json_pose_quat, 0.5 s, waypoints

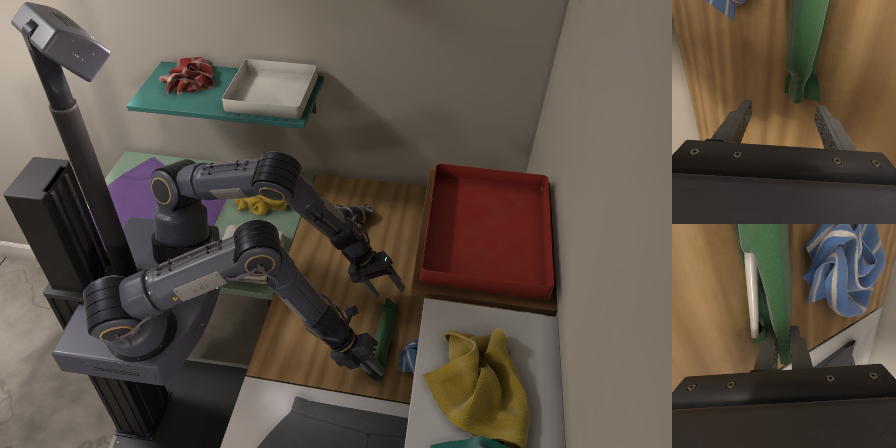R 611 -50 772, 61 -4 -79, 79 -4 62, 13. L 614 189 807, 55 -8 -83, -83 4 -55, 74. Base. Camera 681 -927 2154, -13 70 -70, 99 16 -2
{"right": {"position": [0.611, -0.050, 0.772], "rotation": [0.238, 0.687, 0.649, 0.222], "gripper": 0.013}, "left": {"position": [0.614, 0.189, 0.807], "rotation": [0.180, -0.653, 0.700, -0.227], "gripper": 0.074}, "base": [0.000, 0.000, 0.000]}

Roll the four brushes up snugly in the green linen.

{"right": {"position": [0.611, -0.051, 0.772], "rotation": [0.237, 0.687, 0.649, 0.223], "gripper": 0.006}, "left": {"position": [0.597, 0.193, 0.815], "rotation": [0.132, -0.649, 0.713, -0.231], "gripper": 0.090}}
